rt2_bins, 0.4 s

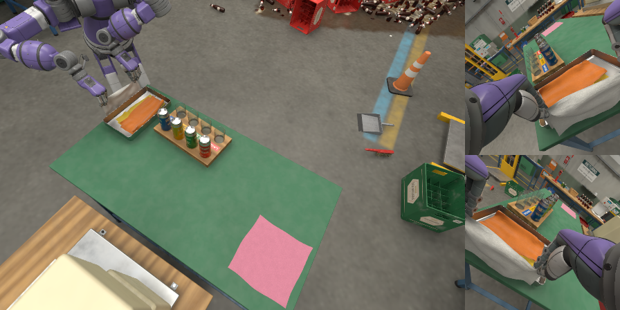R 483 -207 122, 2 1 -100, 90 44 2, 0, tips 12 38 124, 24 44 123, 3 49 126, -12 47 121. L 406 -34 122, 2 1 -100, -90 -44 -3, 0, tips 15 -40 125, 18 -53 126, 3 -47 125, -13 -46 122. Base. Camera 1500 -212 1035, -41 34 -85, 55 83 6

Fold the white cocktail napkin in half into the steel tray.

0 146 136 121 131 120 128 255 128 128 128 128 128 128 128 128 128 128 128 128 145 136 122 131 122 128 255 128 128 128 128 128 128 128 128 128 128 128 128 128 128 128
